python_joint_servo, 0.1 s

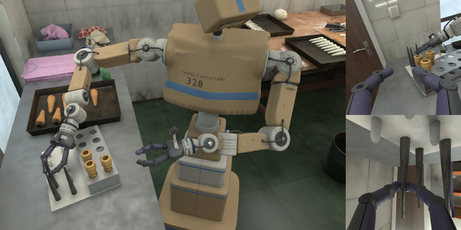R joints 34 78 -54 99 -2 -21 -5, 545 -510 107, 91 -3 -42, 4 100 1, 7, tips 0 -12 146, 0 12 146. L joints 46 2 -60 85 -14 -14 120, 472 -180 192, 44 -90 -8, -88 -41 -21, 37, tips 0 27 146, 0 -26 146. Torso joints 494. Base. Camera 1025 70 863, -75 -19 -63, -24 97 0
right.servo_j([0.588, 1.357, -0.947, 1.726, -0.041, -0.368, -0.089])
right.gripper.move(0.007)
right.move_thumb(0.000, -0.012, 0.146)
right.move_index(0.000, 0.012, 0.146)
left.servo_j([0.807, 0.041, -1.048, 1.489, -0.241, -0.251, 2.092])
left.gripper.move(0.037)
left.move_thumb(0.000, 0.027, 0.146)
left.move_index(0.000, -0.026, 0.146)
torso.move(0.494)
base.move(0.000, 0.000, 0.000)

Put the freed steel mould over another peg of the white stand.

right.servo_j([0.587, 1.411, -0.935, 1.779, -0.073, -0.378, -0.031])
right.gripper.move(0.011)
right.move_thumb(0.000, -0.015, 0.146)
right.move_index(0.000, 0.015, 0.146)
left.servo_j([0.829, 0.057, -1.083, 1.512, -0.231, -0.254, 2.002])
left.move_index(0.000, -0.027, 0.146)
